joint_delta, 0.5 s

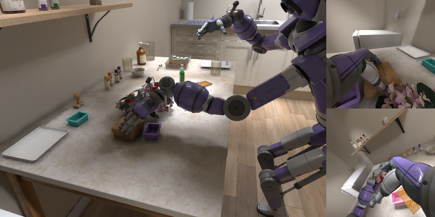R joints 75 61 -16 126 -87 54 -105, 476 -108 344, -6 94 -34, 100 4 -4, 96, tips 15 -12 123, 21 106 124, 4 106 125, -13 107 122. L joints 80 12 -22 60 -29 -77 111, 741 319 47, 61 12 -79, -4 -98 -18, 90, tips 14 6 125, 21 -93 127, 4 -106 125, -13 -105 122. Torso joints 328. Camera 359 1018 526, 28 -84 -47, -95 -30 -2

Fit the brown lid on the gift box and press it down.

L497500500501499501502505t500504499i500495500m500495498r500495498
